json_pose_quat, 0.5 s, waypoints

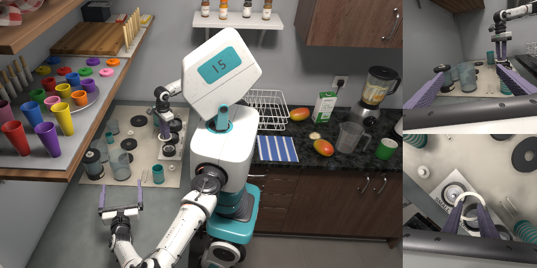R 421 -266 109, 1 1 -100, 82 -57 0, 35. L 422 172 188, 47 -88 0, -88 -47 0, 128. Base. Camera -104 815 1105, 22 -74 -64, -96 -29 1
{"right": {"position": [0.421, -0.266, 0.109], "rotation": [0.001, -0.886, -0.463, -0.005], "gripper": 0.035}, "left": {"position": [0.422, 0.172, 0.188], "rotation": [0.364, 0.605, -0.365, 0.607], "gripper": 0.128}, "base": [0.000, 0.000, 0.000]}

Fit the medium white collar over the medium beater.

{"right": {"position": [0.414, -0.332, 0.085], "rotation": [-0.001, -0.887, -0.463, -0.002], "gripper": 0.038}}
